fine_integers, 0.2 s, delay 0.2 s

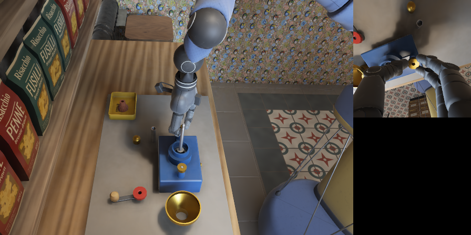R 772 -219 149, 0 -1 -100, -67 -74 1, 16, tips 0 -20 176, 15 19 178, -15 18 177. Camera 1049 344 843, -29 -63 -72, -93 36 7
77157,-21948,14883,29232,-11176,107,1564,0,-1955,17572,1517,1884,17784,-1517,1833,17732

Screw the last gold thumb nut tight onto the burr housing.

77215,-21961,14340,29239,-11169,102,78,0,-670,17058,1517,735,17343,-1517,867,17358
